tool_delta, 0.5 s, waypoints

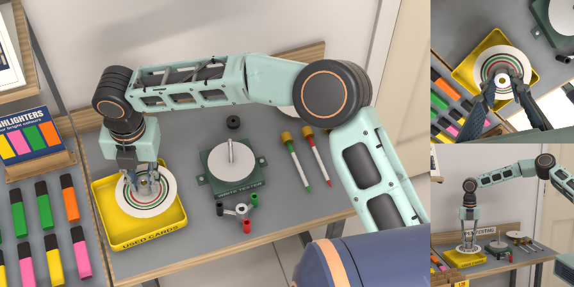R -200 1072 633, 0 100 0, 100 0 -10, 27. Base. Camera 1159, -5 83 56, 100 6 0

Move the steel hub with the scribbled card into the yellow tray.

R490480549501500500492
